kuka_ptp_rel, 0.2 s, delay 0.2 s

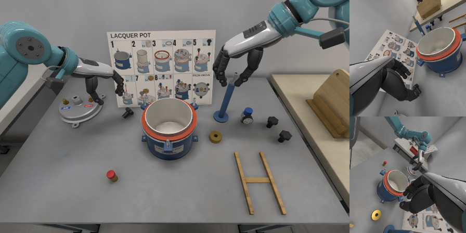R joints 86 40 -49 99 98 -88 -23, 502 -143 1033, 0 0 -100, 18 98 0, 18, tips 15 30 124, 21 63 125, 4 63 125. L joints 65 45 -38 105 72 -81 -3, 545 202 942, -1 0 -100, -68 73 0, 47, tips 16 -16 124, 21 -78 126, 4 -78 125. Torso joints 234. Base. Head 0 50. Camera 176 0 1283, 64 0 -77, 0 -100 0

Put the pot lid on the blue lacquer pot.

R: PTP_REL {A1 0.01, A2 0.00, A3 0.00, A4 0.05, A5 -0.01, A6 0.00, A7 0.05}
L: PTP_REL {A1 0.27, A2 1.11, A3 1.04, A4 -4.47, A5 -2.49, A6 0.97, A7 2.39}
L: GRIP(45.8)
L: SET_thumb({thumb_x 0.0, thumb_y 1.5, thumb_z -0.2})
L: SET_middle({middle_x 0.0, middle_y -1.1, middle_z -0.2})
